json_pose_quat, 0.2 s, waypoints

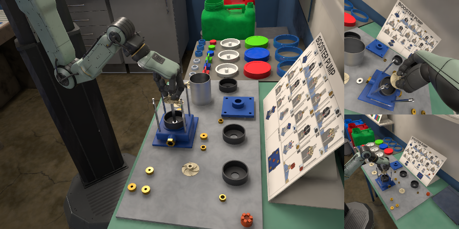R 417 283 994, 0 0 -100, 73 68 -1, 13, tips 20 40 149, 31 72 150, 8 72 150, -13 50 74. Base. Camera 1186 -53 1548, -73 31 -61, 48 87 -13
{"arm": {"position": [0.417, 0.283, 0.994], "rotation": [0.001, -0.398, -0.918, 0.003], "gripper": 0.013, "thumb": [0.020, 0.040, 0.149], "index": [0.031, 0.072, 0.150], "middle": [0.008, 0.072, 0.150], "ring": [-0.013, 0.050, 0.074]}, "base": [0.000, 0.000, 0.000]}

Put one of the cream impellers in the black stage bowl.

{"arm": {"position": [0.417, 0.283, 0.976], "rotation": [0.000, -0.398, -0.917, 0.001], "gripper": 0.000, "thumb": [0.020, 0.043, 0.148], "index": [0.030, 0.072, 0.150], "middle": [0.008, 0.070, 0.149]}}
